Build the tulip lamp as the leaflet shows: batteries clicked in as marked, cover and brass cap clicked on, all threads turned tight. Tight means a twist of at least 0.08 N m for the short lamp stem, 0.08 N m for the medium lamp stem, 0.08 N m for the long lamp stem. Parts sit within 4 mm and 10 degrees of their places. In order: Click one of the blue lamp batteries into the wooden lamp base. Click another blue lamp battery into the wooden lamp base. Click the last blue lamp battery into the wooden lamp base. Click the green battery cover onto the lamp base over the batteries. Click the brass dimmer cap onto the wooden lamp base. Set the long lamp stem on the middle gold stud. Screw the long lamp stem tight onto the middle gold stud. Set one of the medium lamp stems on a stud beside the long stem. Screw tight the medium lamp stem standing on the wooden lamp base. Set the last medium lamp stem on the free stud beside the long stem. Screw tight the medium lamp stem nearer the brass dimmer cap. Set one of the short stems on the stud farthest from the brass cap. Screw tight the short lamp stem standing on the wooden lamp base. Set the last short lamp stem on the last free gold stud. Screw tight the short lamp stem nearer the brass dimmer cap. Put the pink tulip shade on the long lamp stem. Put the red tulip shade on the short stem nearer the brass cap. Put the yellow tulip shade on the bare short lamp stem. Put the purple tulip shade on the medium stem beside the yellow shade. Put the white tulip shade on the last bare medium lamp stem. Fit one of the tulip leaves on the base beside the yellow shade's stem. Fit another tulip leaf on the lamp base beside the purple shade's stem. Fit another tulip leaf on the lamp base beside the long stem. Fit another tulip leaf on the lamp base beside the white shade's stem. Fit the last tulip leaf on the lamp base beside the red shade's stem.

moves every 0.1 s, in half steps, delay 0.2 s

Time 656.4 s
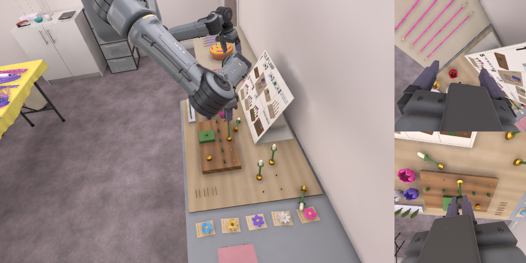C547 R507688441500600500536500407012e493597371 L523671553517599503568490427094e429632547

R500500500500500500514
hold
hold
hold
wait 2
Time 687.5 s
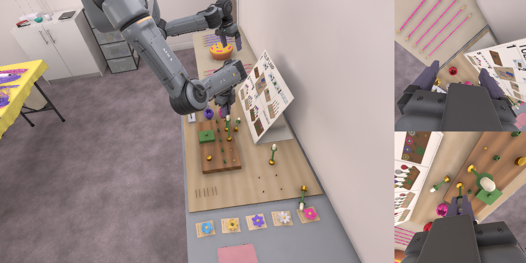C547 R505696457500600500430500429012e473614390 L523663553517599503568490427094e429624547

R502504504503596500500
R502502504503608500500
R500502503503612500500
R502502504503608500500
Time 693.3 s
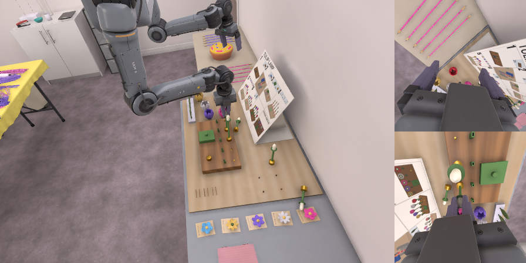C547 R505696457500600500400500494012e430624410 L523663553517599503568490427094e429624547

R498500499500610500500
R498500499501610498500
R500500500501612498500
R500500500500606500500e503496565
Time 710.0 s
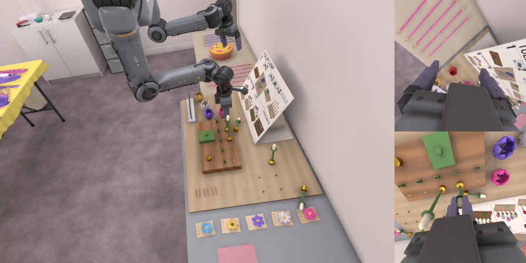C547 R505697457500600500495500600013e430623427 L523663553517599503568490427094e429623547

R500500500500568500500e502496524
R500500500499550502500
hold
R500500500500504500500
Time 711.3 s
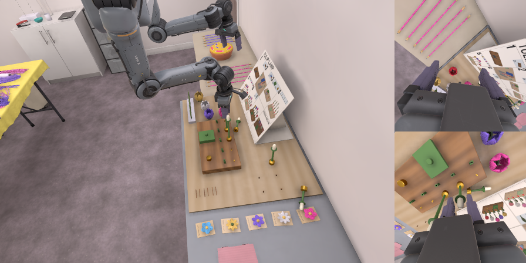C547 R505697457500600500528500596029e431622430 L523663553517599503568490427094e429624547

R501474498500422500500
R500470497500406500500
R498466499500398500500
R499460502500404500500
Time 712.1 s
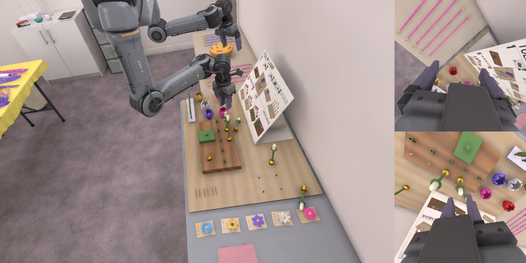C547 R506681457504600502431501572029e436624407 L523663553517599503568490427094e429623547

R502436501507502490500e524490456
R502460501504502495500e517494475
R500480503e507498490
R502494501e503500500
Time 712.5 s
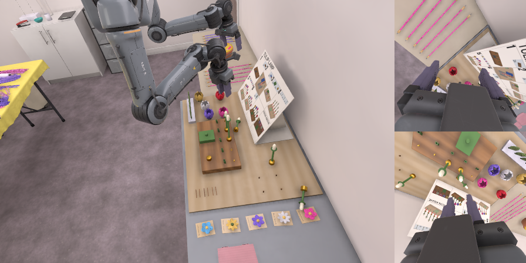C547 R506663457513599507431504572029e443621391 L523663553517599503568490427094e429623547

Re500500503
hold
R500502500 L500502500
R500510500e500510500 L500510500e500510500
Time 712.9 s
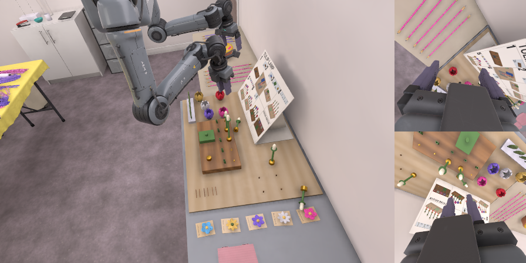C547 R506662457513599507431504572029e443621391 L523663553517599503568490427094e429623547

R500526500e500526500 L500526500e500526500
R500540500e499538502 L498540499e498538499
R500548500e494542505 L498548499e498542493
R501550498501500498500e492542507 L500550500e499542492
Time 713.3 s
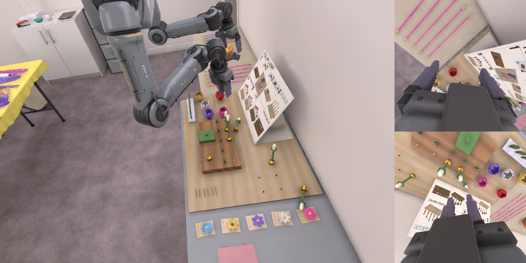C547 R506666457513599507431504572029e443624392 L523667553517599503568490427094e429626547

R501544498e496540502 L500544500e501540496
R500538500e500540500 L502536501e500540500
R499528502e510538493 L502528501e501538511
R500514500e513524490 L500514500e502526514
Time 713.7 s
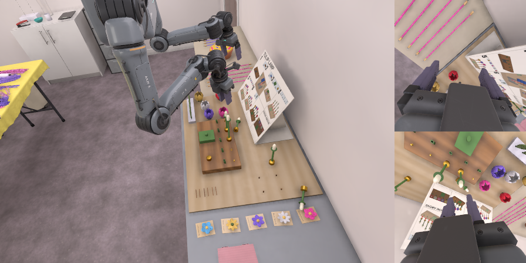C547 R506677457513599508431504572029e441633393 L523677553517599503568490427094e429635545

hold
hold
hold
hold
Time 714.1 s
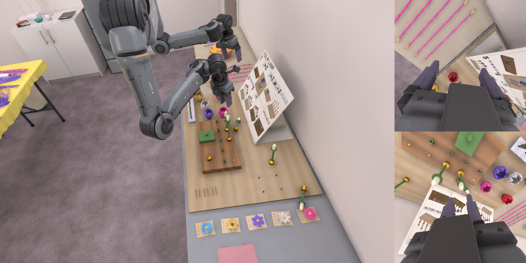C547 R507679457514599507431504572029e443638391 L523680553517599503568490427094e429641547

R514500485498486499507
R530500468495470496500
R552500446490450493500
R572500427486434492500
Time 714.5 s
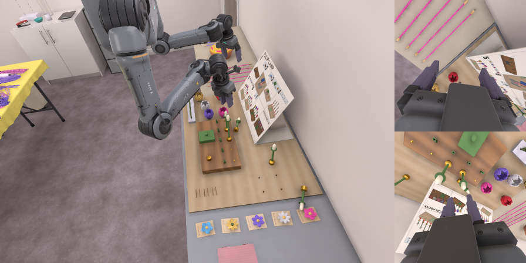C547 R510679454514599507423506564029e441639393 L523680553517599503568490427094e429641547

R582504414485424491500
R584508411482418491500
R581514408480416500500
R582520407481416508500
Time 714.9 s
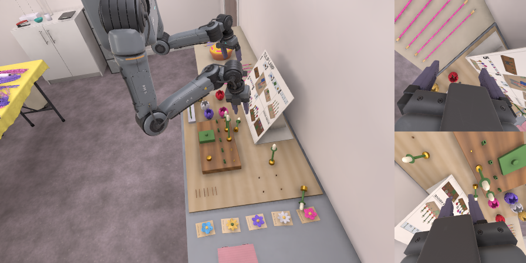C547 R526681436517598505402516512036e437641403 L523680553517599503568490427094e429641547

R582526409486416512500
R576530415489418514500
R565528426492428514500
R552524439494442511500
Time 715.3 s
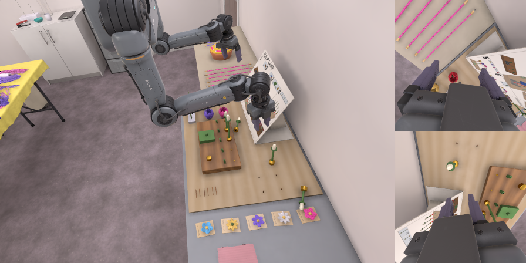C547 R542686418508600502410508456036e447641410 L523680553517599503568490427094e429641547

R531524463498464506500
R514526485499484502500
R502518497
R501504498
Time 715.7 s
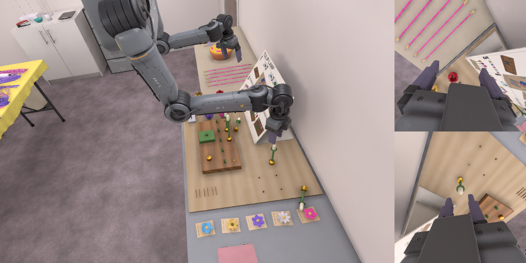C547 R551691407500600501432500427036e461638412 L523680553517599503568490427094e429641547

hold
R502498501500500500500
R500504500
R498518499
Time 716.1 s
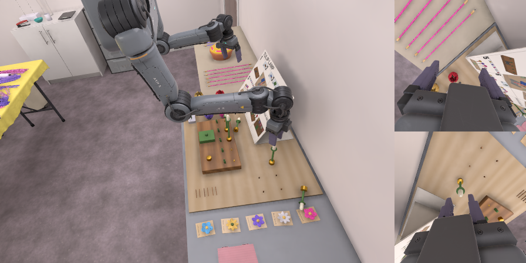C547 R552693407500600500433500426036e461638412 L523680553517599503568490427094e429641547

R500534497
R498542499
R500540500
R500532500
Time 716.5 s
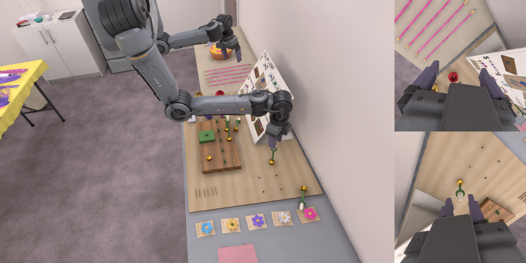C547 R551699407500600500433500426036e462638412 L523680553517599503568490427094e429641547

R500524500
R500512500
hold
R500500500
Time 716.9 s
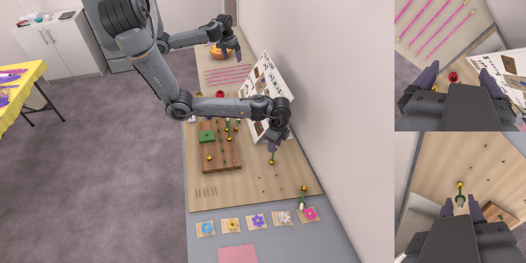C547 R551705407500600500433500426036e462638413 L523680553517599503568490427094e429641547

R500500500500500500463
hold
hold
hold
hold
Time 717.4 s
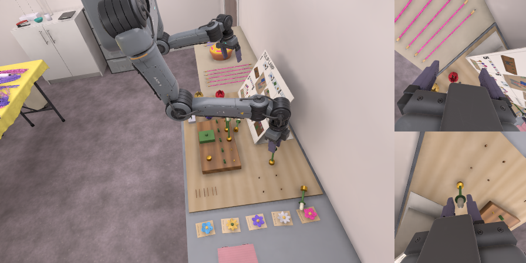C547 R551705407500600500433500426022e462638413 L523680553517599503568490427094e429641547

hold
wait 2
R500478500
R496458502500494500500
R478456509500468500500
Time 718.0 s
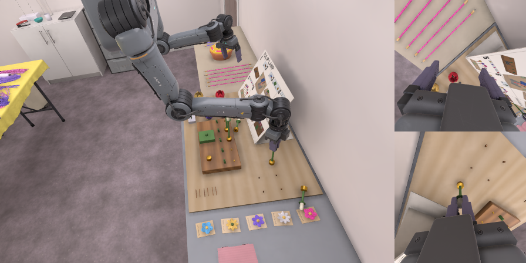C547 R551703407500600500433500426012e462638413 L523680553517599503568490427094e429641547

R457464517499436502500
R440476525499412502500
R434486527502402501500
R431490527502398501500 L500500500
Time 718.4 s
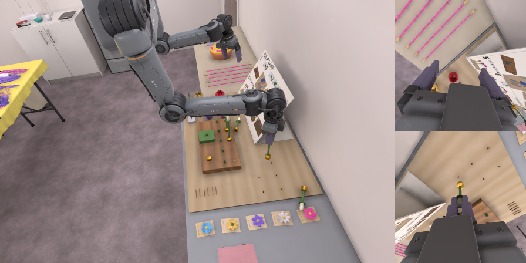C547 R545695409500600499462500408012e456640412 L523680553517599503568490427094e429641547

R432490529502396501500
R432490529500396500500
R432490529500398500500
R431490527499398502500
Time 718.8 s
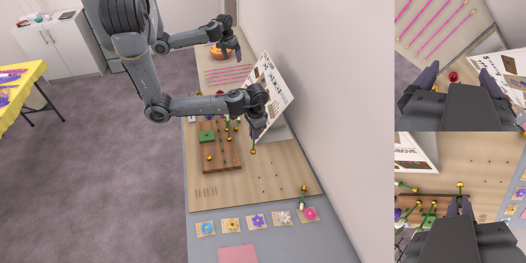C547 R530692416500600500539500408012e442641416 L523680553517599503568490427094e429641547

R434490527500398503500
R438490525502402501500
R444494523500416500500e460490535
R463508515499446502500e477494513
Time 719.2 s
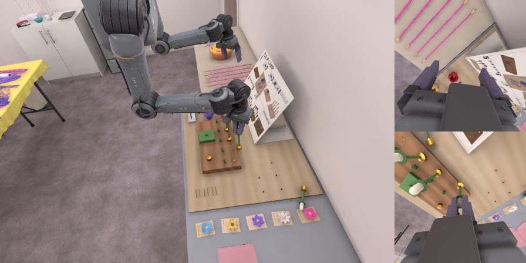C547 R515690422500600500593500463012e429640422 L523680553517599503568490427094e429641547

R485518506500476503500e490500493
R499514502502492501500e496500492
R500504500e500500497
Re498500499
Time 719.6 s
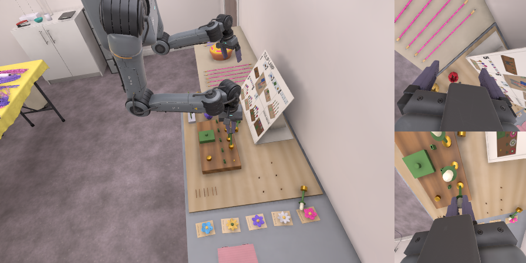C547 R508692424499600500600501498012e422639425 L523680553517599503568490427094e429641547

hold
hold
R500510500
R498520499
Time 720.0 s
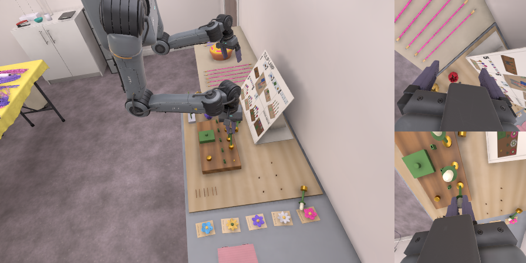C547 R508692424499600500600501498012e422639425 L523680553517599503568490427094e429641547

R498522496
R500518497
R500512500
R499506502500508500500
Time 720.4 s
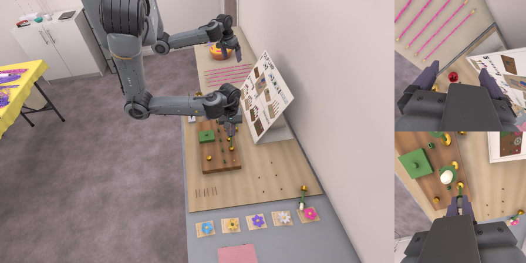C547 R508696424500600500600500498012e422639421 L523680553517599503568490427094e429641547

R499506502500546500500
R499506502500586500500
R499506502500604500500
R499506502500608500500
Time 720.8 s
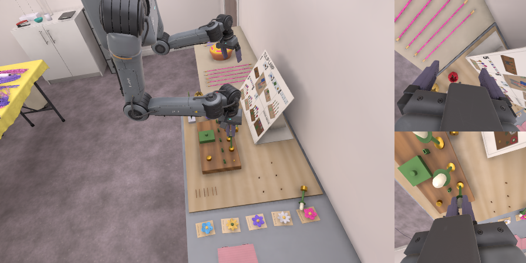C547 R508696424500600500597500474012e421639420 L523680553517599503568490427094e429641547

R499506502500610500500
R499506502500610500500
R499506502500610500500
R499506502500610500500
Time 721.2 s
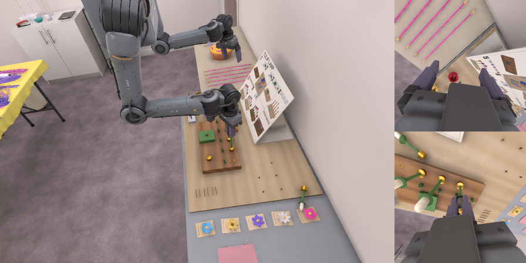C547 R508696424500600500547500412012e419639415 L523680553517599503568490427094e429641547

R499506502500608500500
R499506502500608500500
R498506503500610500500
R498506503500610500500
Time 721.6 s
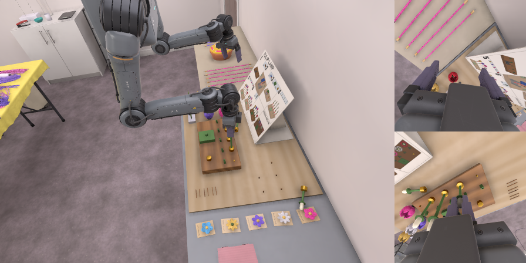C547 R508696424500600500466500406012e418639411 L523680553517599503568490427094e429641547

R499506502500608500500
R498506503500608500500
R498506503500610500500
R499506502500610500500
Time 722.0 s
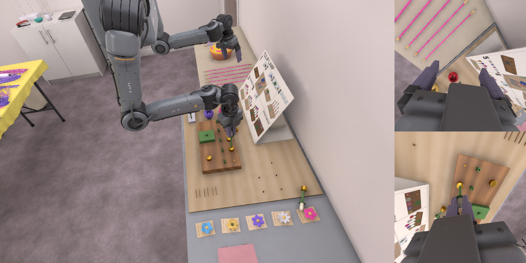C547 R508696424500600500408500461012e420639406 L523680553517599503568490427094e429641547

R499504502500608500500
R499504502500610500500e515502491
R499504502500610500500
R498504503500608500500
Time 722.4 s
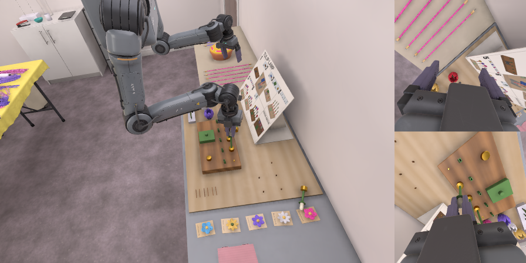C547 R508696424500600500409500541012e424639402 L523680553517599503568490427094e429641547

R499504502500608500500
R499502502500610500500
R499502502500610500500
R499502502500602500500
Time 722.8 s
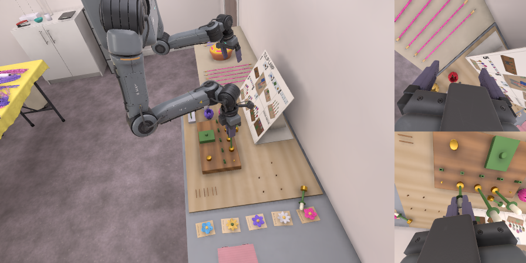C547 R508696424500600500479500598012e430640398 L523680553517599503568490427094e429641547

R499502502500564500500
hold
hold
hold
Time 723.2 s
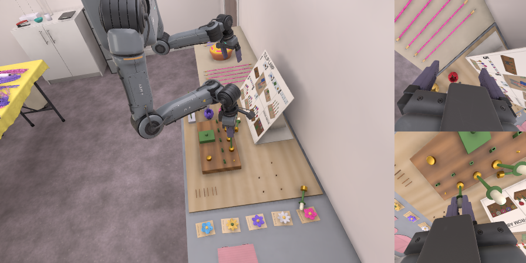C547 R508696424500600500528500596012e434639396 L523680553517599503568490427094e429641547

R499502502500500500514
hold
hold
hold
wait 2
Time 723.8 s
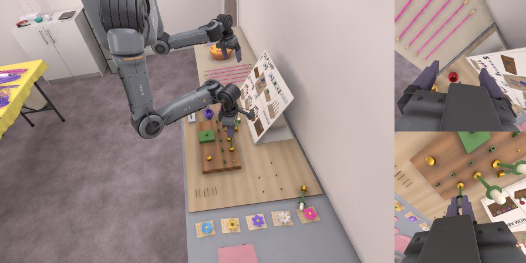C547 R508696424500600500528500596015e434639396 L523680553517599503568490427094e429641547

R502500501500474500500
R502500501500428500500
R501500498500396500500
R500500497500386500500
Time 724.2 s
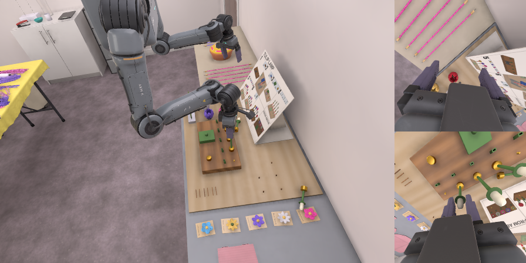C547 R508697424500600500520500598026e433640396 L523680553517599503568490427094e429641547

R500498500500386500500
R500500500500386500500
R500500500501386498500
R500500500500388500500
